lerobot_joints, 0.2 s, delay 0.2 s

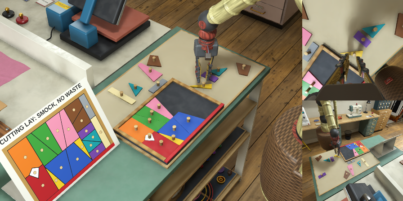R joints -1 9 35 95 1 41 44, 557 16 81, -1 1 -100, -69 -72 -1, 25. Torso joints 243. Base. Camera -300 1231 1354, 50 -52 -69, -73 -69 -1
{"j1.pos": -1.3, "j2.pos": 9.3, "j3.pos": 35.0, "j4.pos": 94.8, "j5.pos": 1.1, "j6.pos": 40.9, "j7.pos": 44.1, "grip.pos": 19, "t1.pos": 243.4, "forward.pos": 0.0, "left.pos": 0.0, "turn_left.pos": 0.0}

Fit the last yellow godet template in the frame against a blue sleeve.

{"j1.pos": -0.5, "j2.pos": 9.7, "j3.pos": 35.7, "j4.pos": 95.1, "j5.pos": 0.3, "j6.pos": 39.3, "j7.pos": 43.0, "grip.pos": 19, "t1.pos": 243.4, "forward.pos": 0.1, "left.pos": 0.1, "turn_left.pos": 0.0}
